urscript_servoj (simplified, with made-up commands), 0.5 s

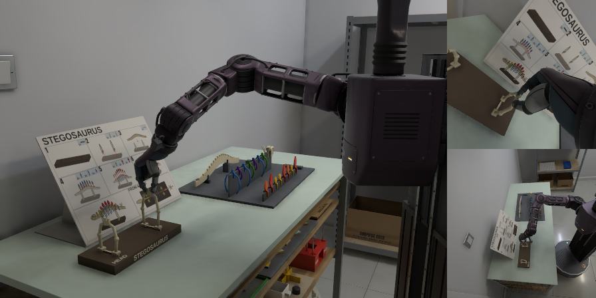R joints 106 27 -123 90 70 -66 97, 589 -128 132, -8 3 -100, 89 -45 -8, 4, tips 13 28 104, 14 52 105, 6 37 52, -8 36 47, -18 35 43. Torso joints 666. Base. Camera 359 913 474, 4 -97 -22, -100 -4 0
servoj([1.8446, 0.4731, -2.1416, 1.5643, 1.2203, -1.1470, 1.6907])
rq_move(242)
set_thumb([0.013, 0.028, 0.104])
set_index([0.014, 0.052, 0.105])
set_middle([0.006, 0.037, 0.052])
set_ring([-0.008, 0.036, 0.047])
set_little([-0.018, 0.035, 0.043])
set_torso([0.666])
set_base([0.000, 0.000, 0.0000])

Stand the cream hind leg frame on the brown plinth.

servoj([1.8399, 0.4721, -2.1420, 1.5654, 1.2170, -1.1465, 1.6959])
rq_move(239)
set_thumb([0.014, 0.026, 0.104])
set_index([0.014, 0.054, 0.105])
set_little([-0.018, 0.034, 0.043])
set_base([0.000, 0.000, -0.0001])
